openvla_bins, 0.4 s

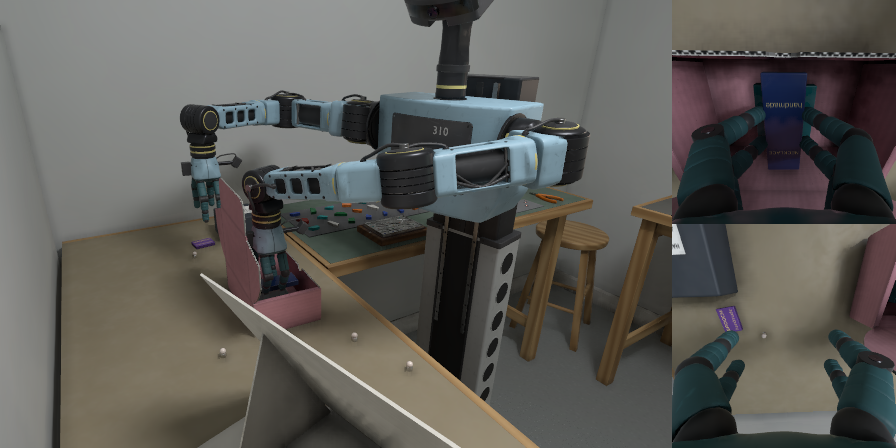R -321 -39 1092, -2 93 37, 46 33 -83, 93, tips 19 -55 131, 19 54 131, -19 55 131, -19 -54 131. L -144 125 944, -1 93 37, 46 33 -83, 34, tips 18 25 130, 19 -26 130, -19 -25 130, -19 25 130. Base. Camera 521, 1 -93 -37

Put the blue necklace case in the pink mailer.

128 128 128 128 128 128 212 128 128 128 128 128 128 128 128 128 128 128 128 128 140 133 128 128 128 44 128 128 128 128 128 128 128 128 128 128 128 128 128 128 128
